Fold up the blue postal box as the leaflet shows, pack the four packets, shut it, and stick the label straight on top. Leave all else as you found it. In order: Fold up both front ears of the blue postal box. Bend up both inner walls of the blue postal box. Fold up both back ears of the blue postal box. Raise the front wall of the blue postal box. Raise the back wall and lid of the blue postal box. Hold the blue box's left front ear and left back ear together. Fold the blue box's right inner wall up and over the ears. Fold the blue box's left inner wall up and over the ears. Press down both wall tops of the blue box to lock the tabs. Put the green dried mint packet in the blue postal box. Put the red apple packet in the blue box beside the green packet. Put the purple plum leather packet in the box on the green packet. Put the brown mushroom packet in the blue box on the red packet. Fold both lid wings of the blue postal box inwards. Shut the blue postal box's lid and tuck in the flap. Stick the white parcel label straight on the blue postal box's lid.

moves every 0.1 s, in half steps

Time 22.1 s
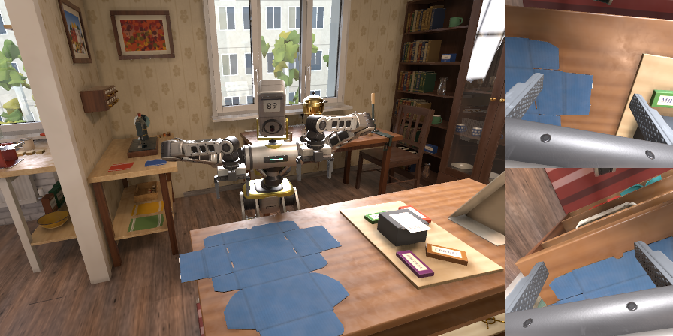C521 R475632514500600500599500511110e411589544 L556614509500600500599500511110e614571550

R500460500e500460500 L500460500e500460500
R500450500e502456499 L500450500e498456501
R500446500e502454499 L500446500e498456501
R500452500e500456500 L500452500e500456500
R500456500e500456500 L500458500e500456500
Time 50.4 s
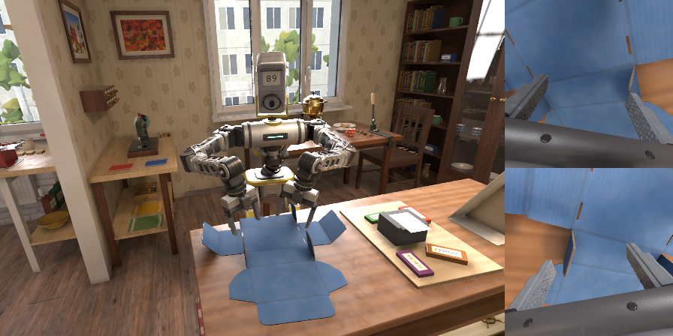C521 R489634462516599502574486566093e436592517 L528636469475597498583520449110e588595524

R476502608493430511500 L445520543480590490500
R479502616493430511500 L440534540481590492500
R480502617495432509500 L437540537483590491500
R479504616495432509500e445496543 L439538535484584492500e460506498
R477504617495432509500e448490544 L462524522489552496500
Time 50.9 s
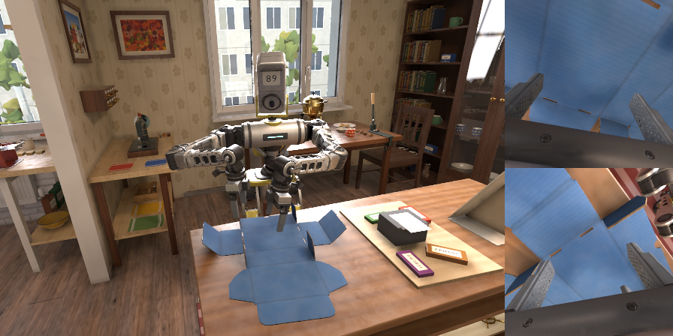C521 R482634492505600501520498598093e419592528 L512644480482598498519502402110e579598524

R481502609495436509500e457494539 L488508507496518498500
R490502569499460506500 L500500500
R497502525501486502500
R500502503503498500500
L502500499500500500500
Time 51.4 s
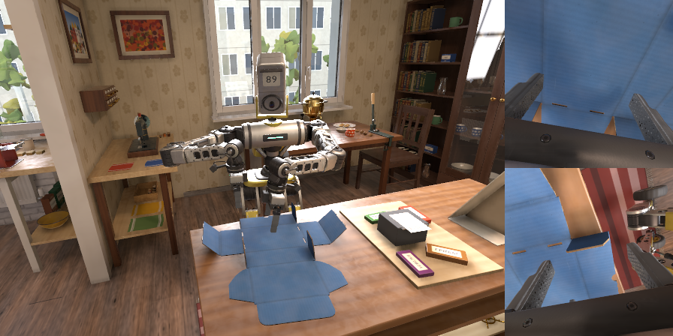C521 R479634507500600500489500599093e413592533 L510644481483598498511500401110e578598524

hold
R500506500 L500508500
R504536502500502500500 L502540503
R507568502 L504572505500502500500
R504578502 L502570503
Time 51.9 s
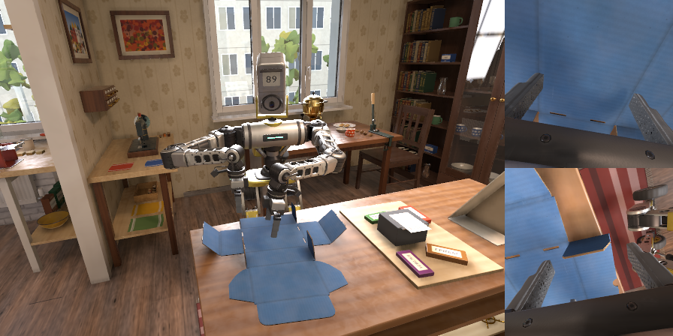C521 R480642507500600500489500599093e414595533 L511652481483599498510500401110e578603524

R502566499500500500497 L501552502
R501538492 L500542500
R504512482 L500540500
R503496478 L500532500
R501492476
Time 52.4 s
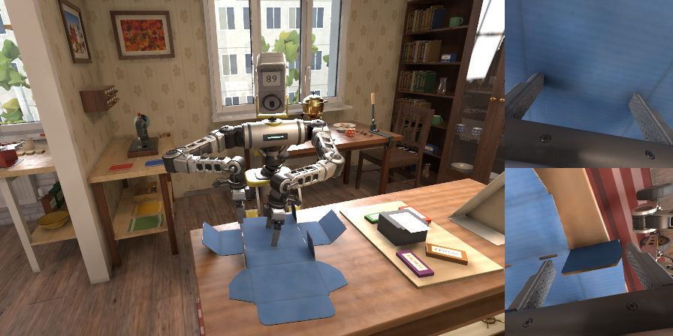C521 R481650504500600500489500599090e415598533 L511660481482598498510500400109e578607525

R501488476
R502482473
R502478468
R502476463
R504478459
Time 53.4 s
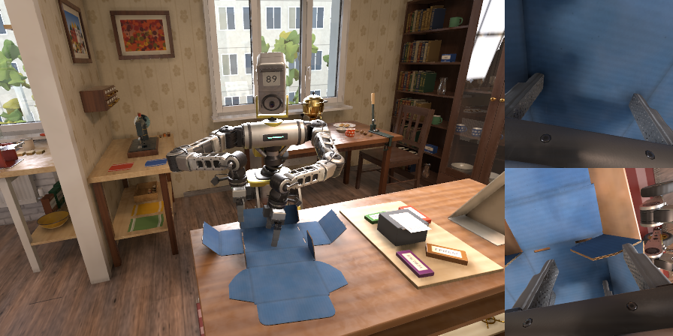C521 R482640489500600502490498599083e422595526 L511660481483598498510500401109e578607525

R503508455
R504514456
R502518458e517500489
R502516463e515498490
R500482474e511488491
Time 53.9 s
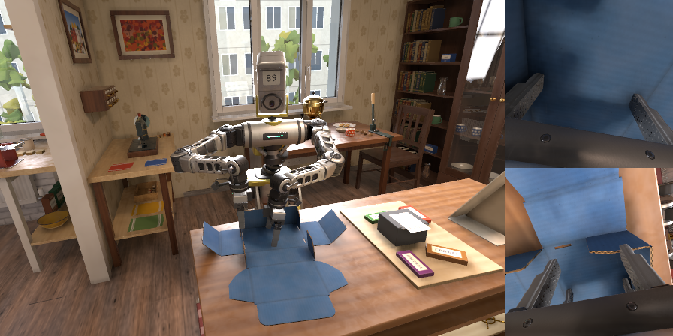C521 R483642480500600501490499599076e427595523 L511660481483598498510500401109e578606525

R501448482499498498517e507474492
R498454456499488498500
R496482424500476500500
R494502405500470500500
R496506404498468501500
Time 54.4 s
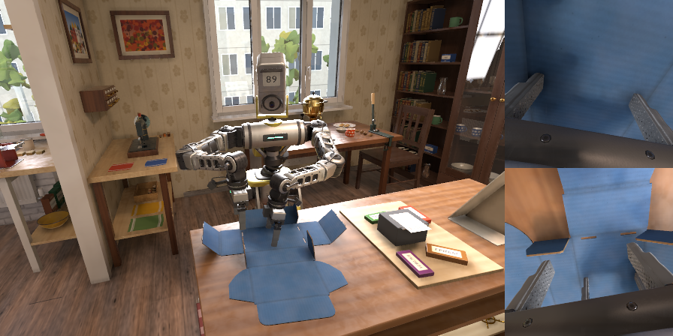C521 R483634468500600501478499598093e435590518 L511660481483598498510500401109e578607525

R494504405498468501500
R496508411499470498500
R497538441499482498500
R497570477498494501500
R498582497
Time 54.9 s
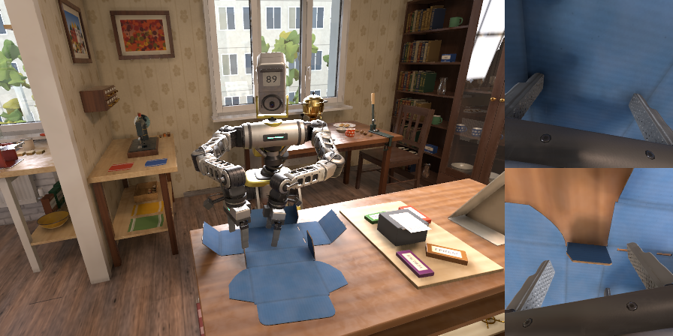C521 R482638449500600501457500590093e449592512 L511660481483598498510500401109e578607525

R499572498498500501497e494526505
R499546506
R500518516
R498502520
R496494518
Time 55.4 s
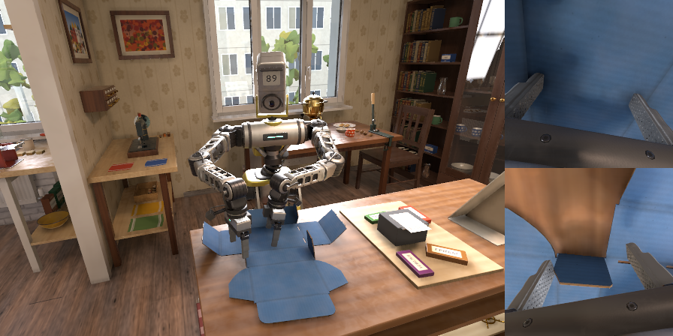C521 R482650451500600499457501590091e445596514 L511660481483598498510500401109e578606525

R497492522
R497490528
R496488534
R496486537
R495488539
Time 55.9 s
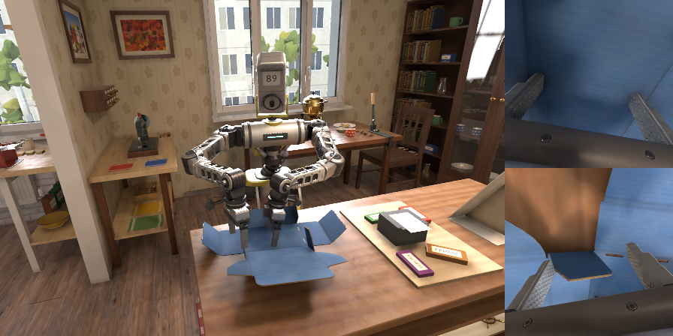C521 R481644457500600497457503590092e438594516 L511660481483598498510500400109e578606525

R494490541508498501496
R495494542
R495498542507498502495
R496502544
R496506544506498501496
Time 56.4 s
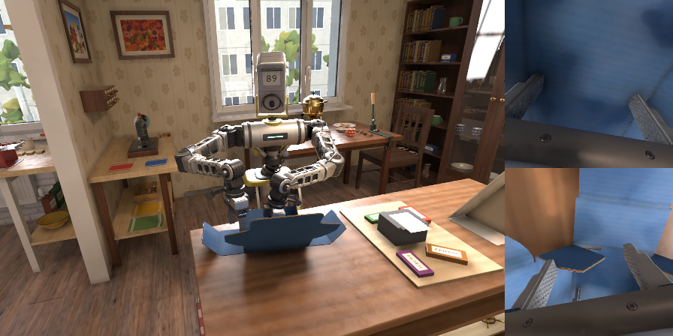C521 R481640467500600497457503590084e431594520 L511660481483598498510500400109e578606525

R495510539
R496512537
R496516534
R495518529
R498522520
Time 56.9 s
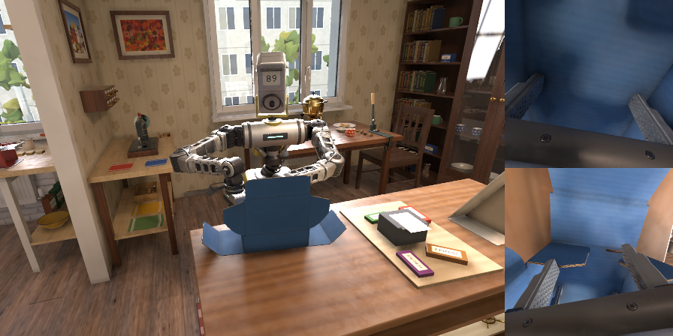C521 R480642476500600498456502590081e425595524 L511660481483598498510500400109e578606525

R499524511e497502502
R498522504
hold
R499520498507500502500
hold
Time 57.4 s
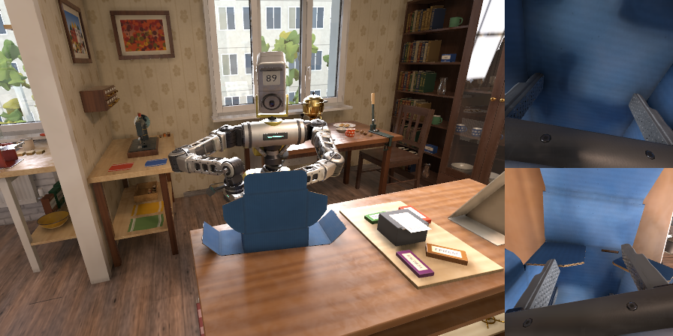C521 R480643478501600497457503590080e424595525 L511660481483598498510500400109e578606525

L500526500500500500491
L505490503
L515444506500500497500
L525404516499500493500e531448491
R497520500 L538396532501500489500e537440492
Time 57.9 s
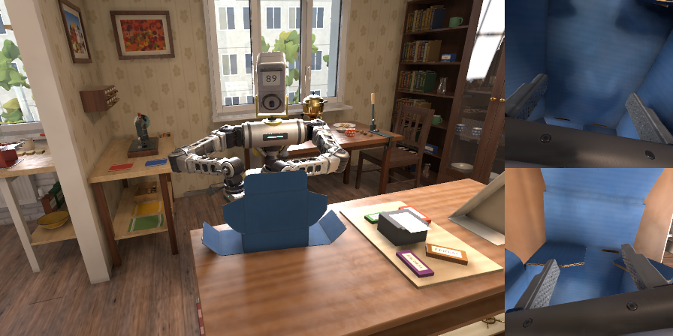C521 R480643478501600497456503590080e424595525 L514649484485599498510499400100e582601524

L549410540502500486500
L559426546502500486500
L575454553502500486500
L588484560503500488500
L578522551504500489500
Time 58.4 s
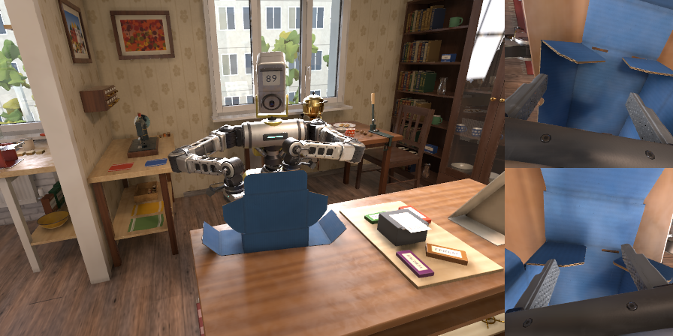C521 R480642478501600497456503590080e424595525 L533633499498600498510498400100e598593526

L554550534504500492495
L530548502
L513530475502500499491
L504510463
L503500465502500499494
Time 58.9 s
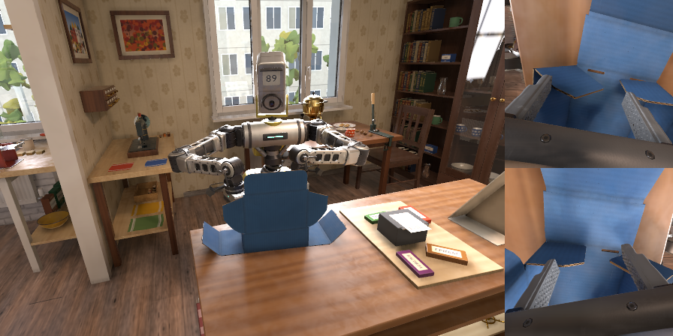C521 R480643478501600497456503590080e424595525 L539640497500600500510500400090e603597528

L504502463500500500500
L504506466500500500493
L504510466
L503512465
L503516465
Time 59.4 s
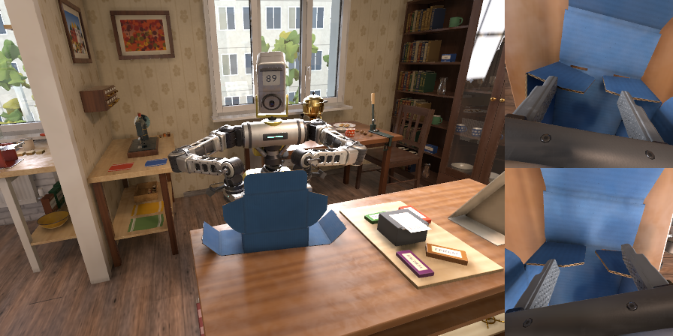C521 R480643478501600497456503590080e424595525 L540640488500600501510501400077e600596527

L502520468
L503526478
L502532486497500500486
L502530493
R497514500 L501524494
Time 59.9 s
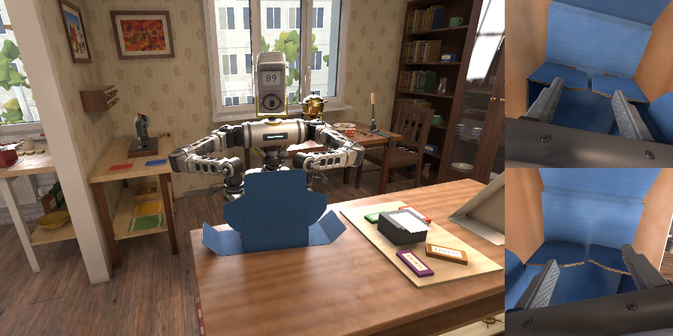C521 R480643478501600497456503590080e424595525 L540642484499600500509500400062e598597526

R498484504505498503500
R496452511505492503460
R463442508501478502460
R422462501498462501460
R398484493497450502460
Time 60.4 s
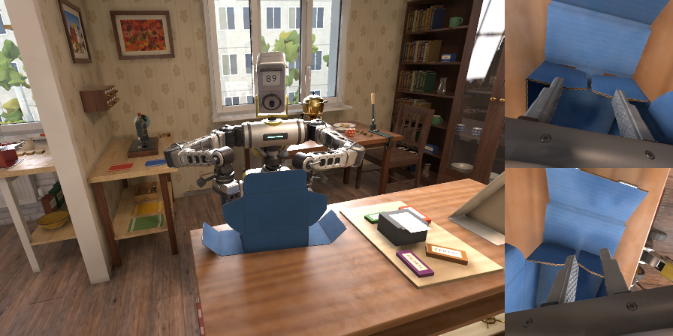C521 R469633480500600497439502579015e419591528 L540642484500600499509499400063e598597526

R400496489497442502500
R406506484495430504500
R411516478494422502500e464494541
R419526477492420503500 Le500502500
R428536480492422503500
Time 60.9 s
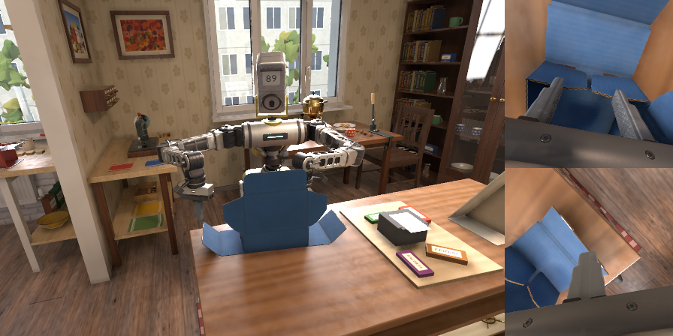C521 R447635476501600492405503531000e408590540 L540642484500600499509499400063e598596526

R451562490495430504500
R476584496495444504500
R493564498497466502500
R499526498
hold
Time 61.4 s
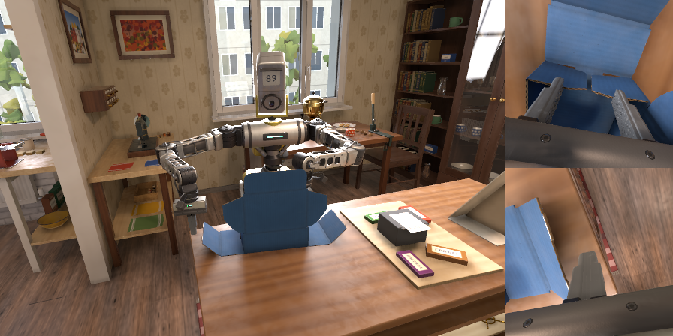C521 R440649475502599490401501490000e405594544 L540642484500600499509499400063e598596526

hold
hold
hold
R500504497
R501504494
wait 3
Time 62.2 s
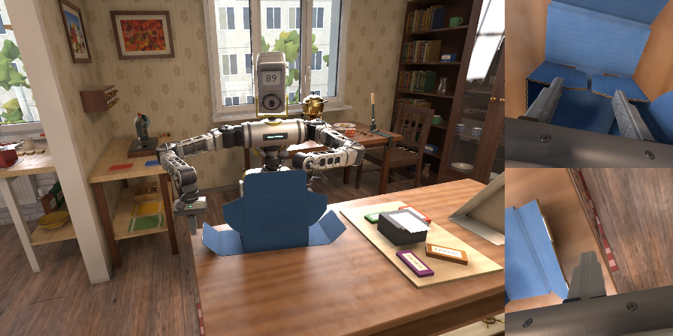C521 R440649475502599490400501490000e405594544 L540642484500600499509499400063e598596526

R511540494500498497500
R525572490501496492500
R545560495502498480500
R560526501504500466500
R569508504505500461500
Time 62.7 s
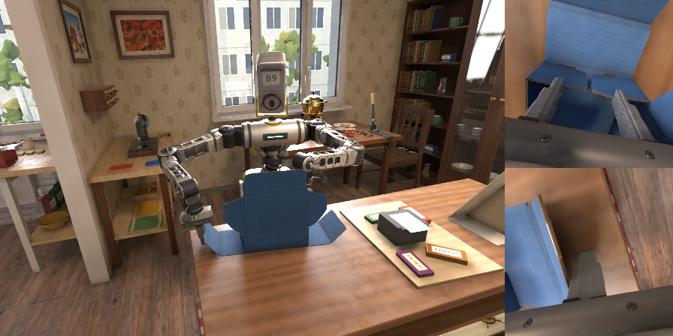C521 R450659475520598492403519489000e407598543 L540642484500600499509499400063e598596526

R566504504504500463500
R548494503501500476500
R527484502501500489500
R517470499500500500500
R517458499499500508500
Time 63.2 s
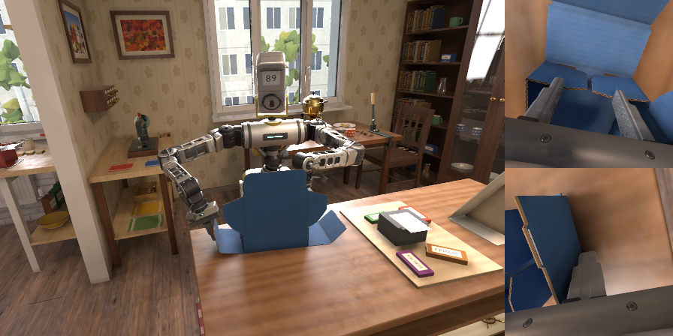C521 R460655476533594493406532490000e407599543 L540642484500600500509500400063e598596526

R528446496492500516500
R539440495487502523500e511472479
R554438491480504526500
R563440486475504527530
R564448481471502525500
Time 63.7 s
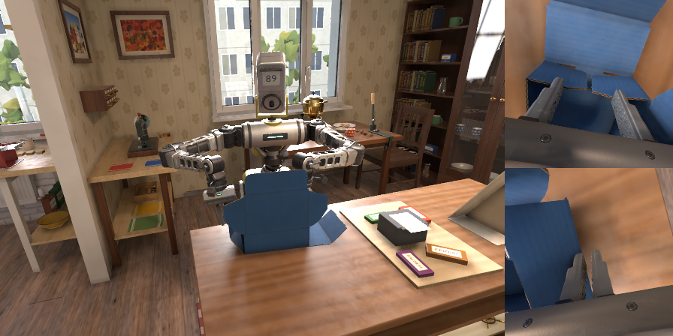C521 R472639474511597477401509489024e411594536 L540642484499600499510499400062e598596526

R563460476470502521540
R560480479473502511525
R555498482480500503517
R541514488489500499500
R529526495
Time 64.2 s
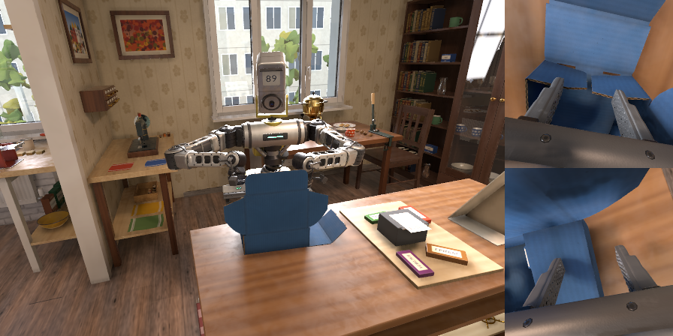C521 R485636471505591460401500489065e419593528 L540642484499600499510499400062e598596526

R516536500
R507542499500500500491
R502542499
R499540498501500502488
R498536497
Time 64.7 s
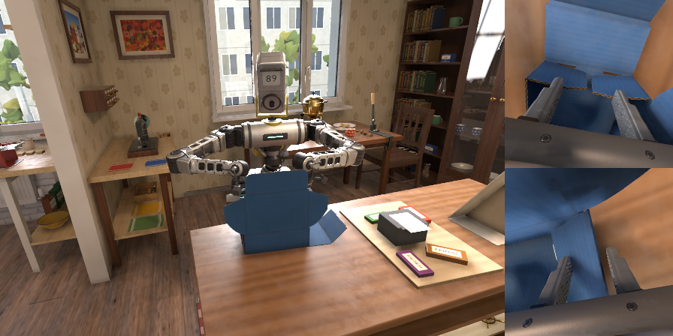C521 R486646471505591459401500489044e421597527 L540642484499600499510499400063e598596526

R496532498500500500488
R493526498
R490522497501500502486
R493522495
R493526495501502502490
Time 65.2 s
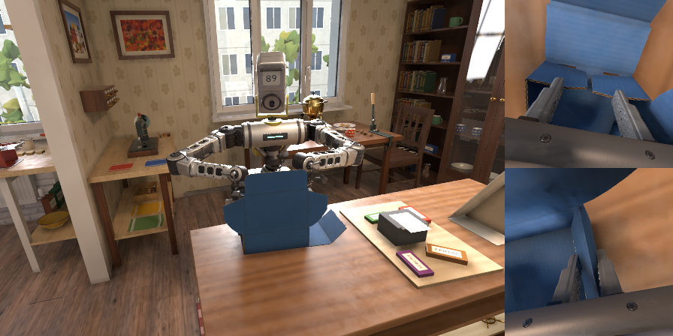C521 R486650471505591459401500488018e420599528 L540642484499600499510499400062e598596526

R493526495501502502490
R496524495501500502492
R498522494501500502493
R499520496503500500494
R502520496503502500495
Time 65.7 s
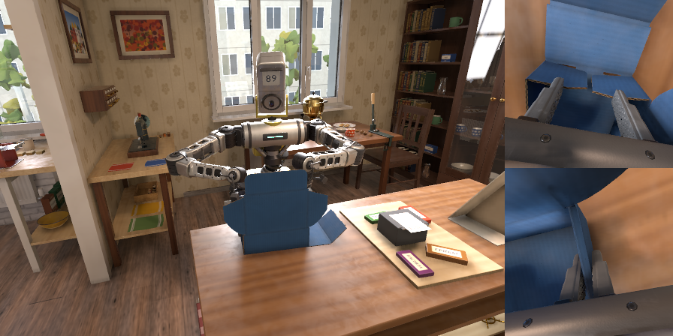C521 R485651471506591459401501488009e419599529 L540642484499600499510499400062e598596526

R502520496501502502495
R502518496501502502495
hold
hold
hold
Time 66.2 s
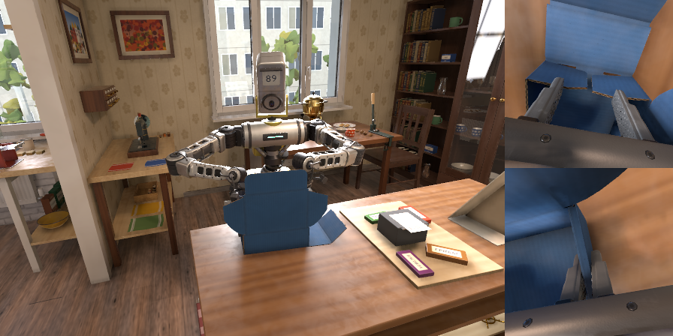C521 R485651471505591459401500488008e419599529 L540642484499600499510499400062e598596526

R502534496503502500506
R502550496
R502562496501502502506
R502556499
R503554500
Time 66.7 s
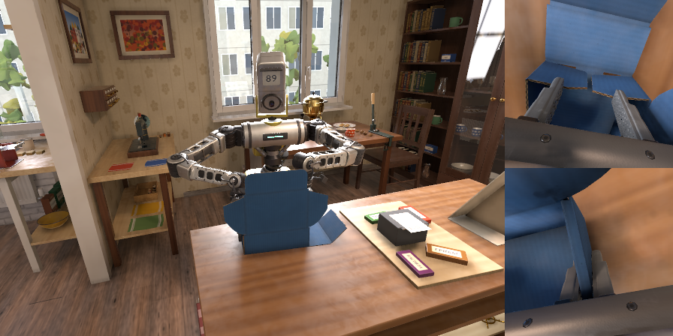C521 R485656470505591459401500488009e420602529 L540642484499600499510499400063e598596526

R502554499
hold
R502548499
hold
hold
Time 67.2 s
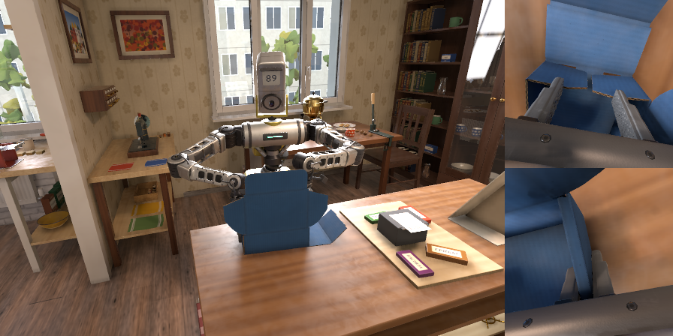C521 R485657471505592461401500488009e420602528 L540642484499600499510499400063e598596526

hold
R499534496497500500490 L516482508500506497500
R498524497497498500500 L538446516500516497460
R498520497 L570440518498536497460
L599462519498556497460
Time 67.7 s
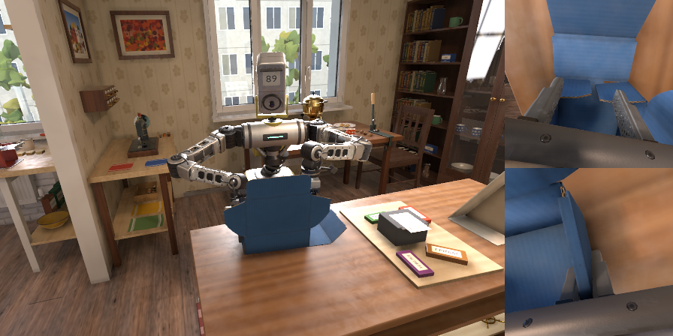C521 R485657471505592461401500488009e420602529 L551633488501600498491498400063e606593529

L606488516498572497500
L596500509496580495500e575490543
L584512503495586494460
L577516498496590495477
L574524498496590495500
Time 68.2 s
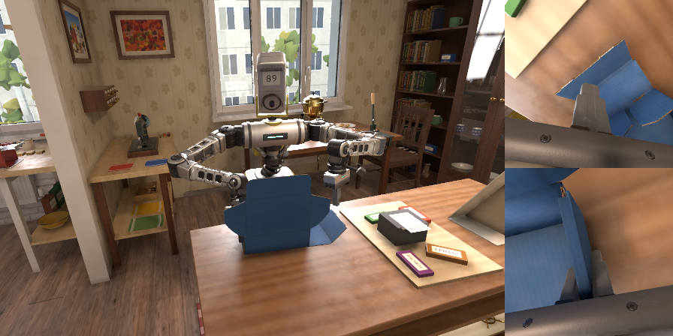C521 R485657471505592461401500488009e420602529 L575634490501600493424496435000e625592540

L566532497495588494500
L546564500495582494500
L520592502496570495500
L500602500499542498500
L485588497499516506500
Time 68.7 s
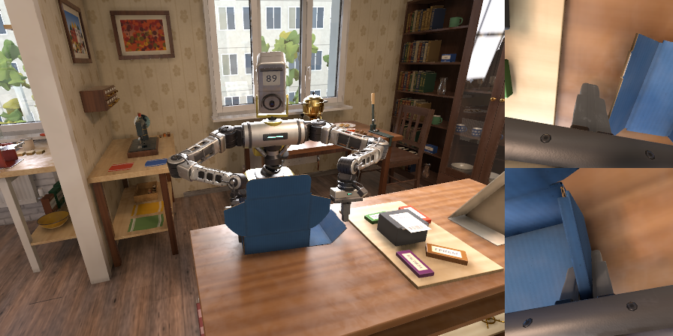C521 R485657471505592461401500488009e420602529 L583654490499599489401498487000e632599548

L461558492498502520500
L441526490496500534500e501522507
L431508490495500539500e501520507
L433502492496498537500e499518506
L451494493497500525500
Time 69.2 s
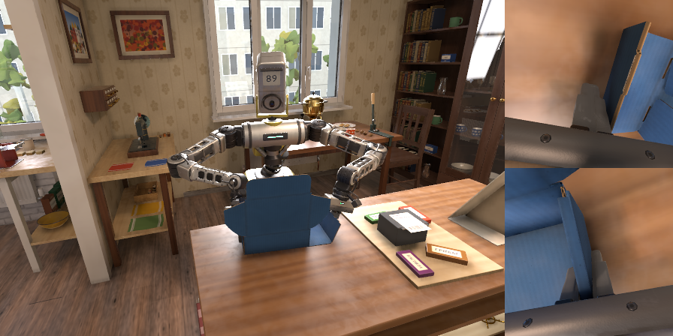C521 R485657471505592461401500488009e420602529 L567659488471594486406469488000e632606549

L471484495499500511500
L483470495500500500500
L482456496499500493500
L475444491496498482500
L463438486492498473500
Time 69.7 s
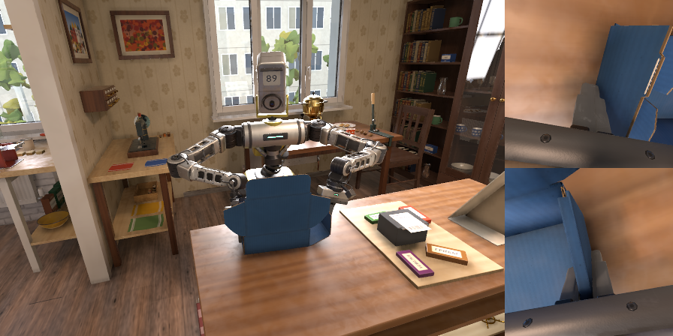C521 R485657471505592461401500488009e420602529 L563650487474595484405472488000e629602545

L450438478485496468500
L443442473481496466530
L444448468478496469500
L448460462476498473537
L449480464476498483500
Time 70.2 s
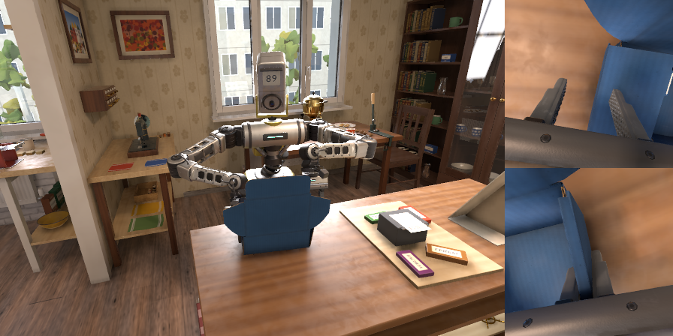C521 R484657470504592461401500489009e420602529 L548634480503594466401499488055e612592531

L451498470481498492510
L461514480
L473526488496500501500
L483536495
L492542499500500500491
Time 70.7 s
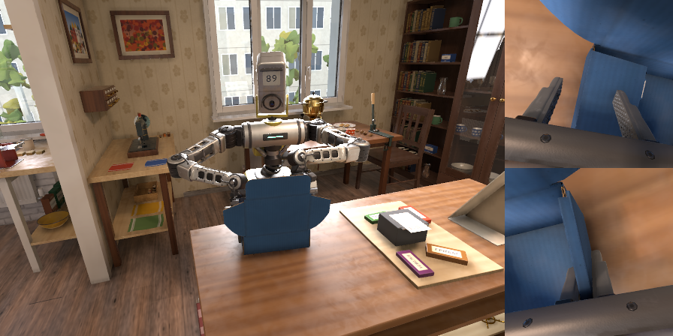C521 R484657470504592461401500489009e420602529 L540639477505591459401499488060e604593528

L497542500
L502540499502500499488
L503534498
L504532499502500499488
L506526498
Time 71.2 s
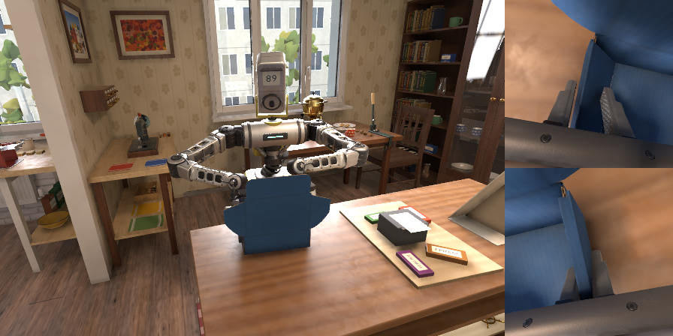C521 R485657471505592462401500488009e420602529 L540647477505591459401499488033e603598528

L509522498500500500486
L509526498
L509530495502500499490
L508528497503500498480
L505524496
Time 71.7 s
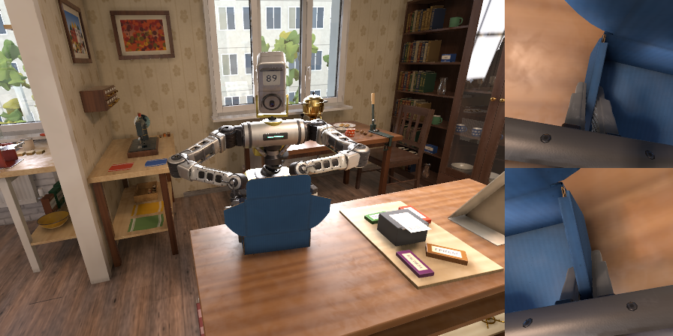C521 R485657471505592462401500488009e420602528 L542650477505591459401500487009e605599529

L499520496502500499500e500500500
hold
L499520496
hold
hold
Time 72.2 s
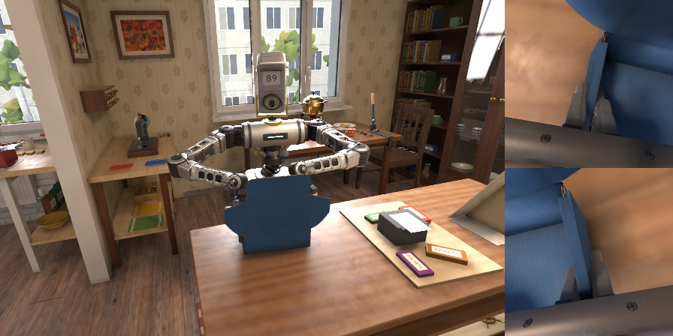C521 R485657471505592462401500488009e420602528 L542650477505591459401500487008e604598529

hold
hold
hold
R498520497494498499506 L499536496501500502506
L499552496
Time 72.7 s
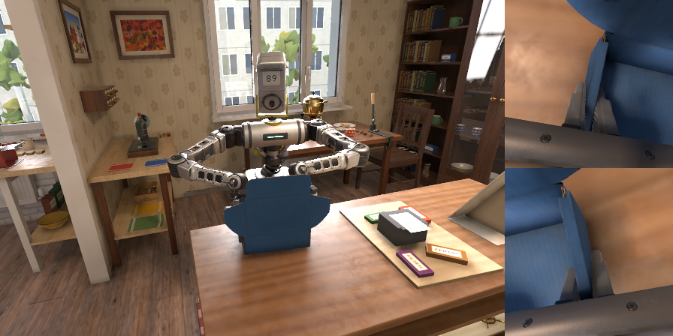C521 R485657471505592462401500488009e420602528 L542651477505591458401500487009e604599529

L500562497503500500506
R498522497 L500560497
R499530496 L499554498
R499538496494498499506 L500550497
R499540496 L500548497
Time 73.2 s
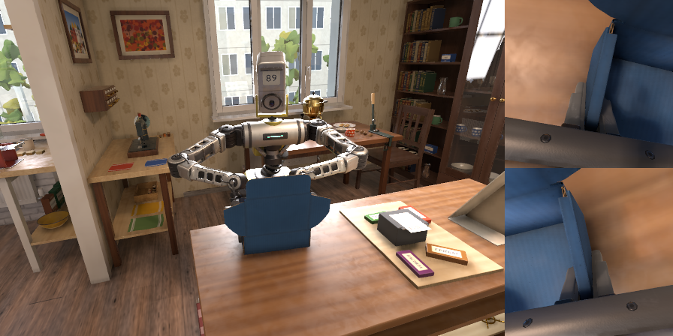C521 R485657471505592462401500488009e421602528 L542656477505592460401500487009e604602529

hold
hold
hold
hold
hold
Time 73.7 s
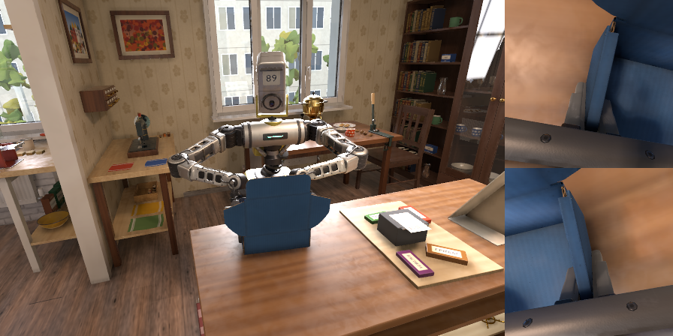C521 R485657471505592462401500488009e421602528 L542657477505592461401500487009e604602529

hold
hold
hold
hold
hold
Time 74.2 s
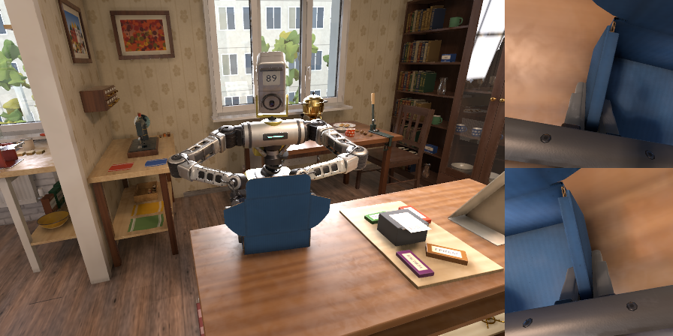C521 R485657471505592462401500488009e421602528 L542657477505592462401500487009e604602529

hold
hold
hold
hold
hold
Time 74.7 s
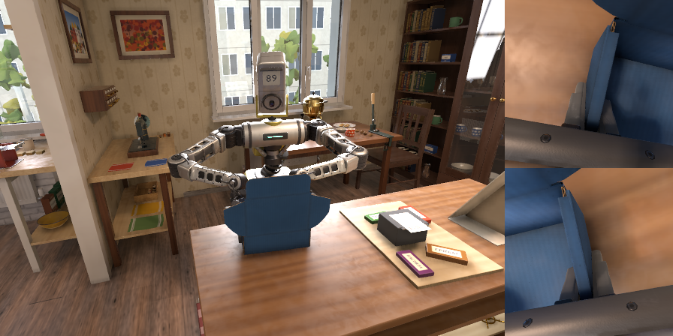C521 R485657471505592462401500488009e421602528 L542657477505592462401500487009e603602529

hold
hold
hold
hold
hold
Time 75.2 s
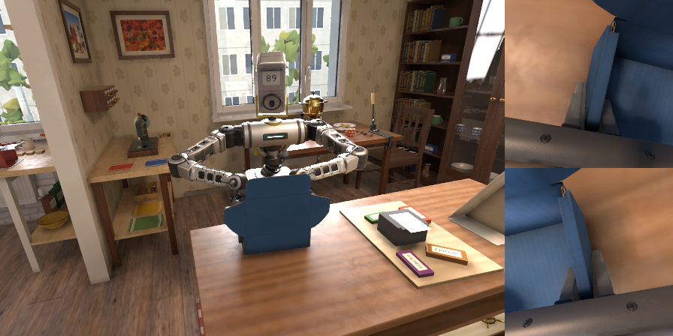C521 R485657471505592462401500488009e421602528 L542657477505592462401500487009e603602529

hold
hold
R499538496494498499515 L501538494494500499515
hold
hold
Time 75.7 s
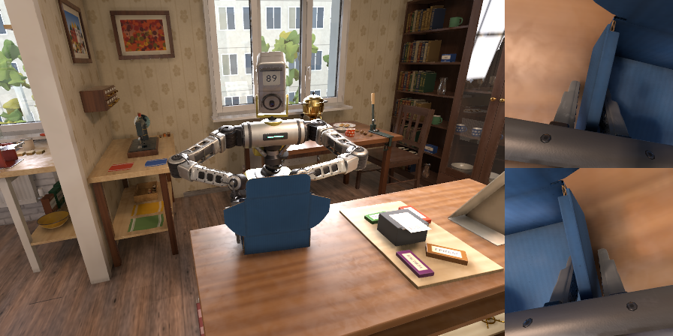C521 R485658471505593463401500487024e421602528 L541658477504593463401499487024e604602529

hold
hold
R498524494 L505524493
R497508492 L505504493
R497488492e491488505 L504484492
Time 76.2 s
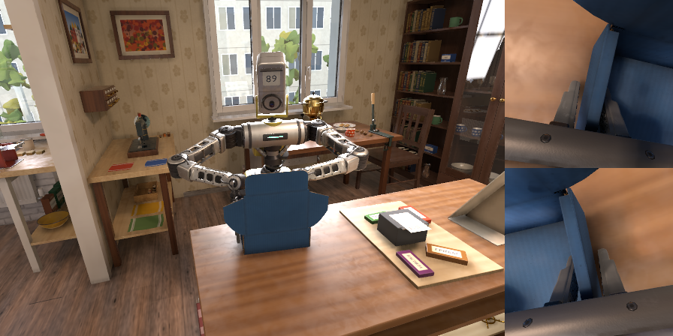C521 R485657471505593463401500487024e421602528 L542657477504593463401499487024e604602529

R497466492 L504464492
R499464496 L502462496
R500480500 L500480500
hold
hold
